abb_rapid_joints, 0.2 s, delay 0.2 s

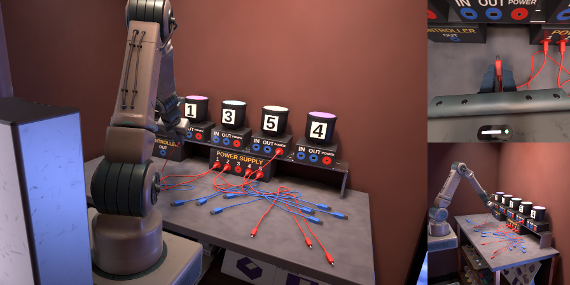R joints -21 25 3 113 -53 13 66, 606 194 135, 57 7 -82, 11 -99 0, 12. Torso joints 512. Base. Camera -385 -375 502, 88 37 -30, 41 -91 6
MoveAbsJ [-20.7,24.7,3.1,113.2,-53.0,13.4,65.7], vmax, fine, tool0;
g_MoveTo 11.7;
Set_torso [511.6];
Set_base [0.0,0.0,0.0];

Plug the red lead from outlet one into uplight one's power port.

MoveAbsJ [-16.9,26.2,3.9,108.6,-48.9,17.7,63.7], vmax, fine, tool0;
g_MoveTo 0.0;
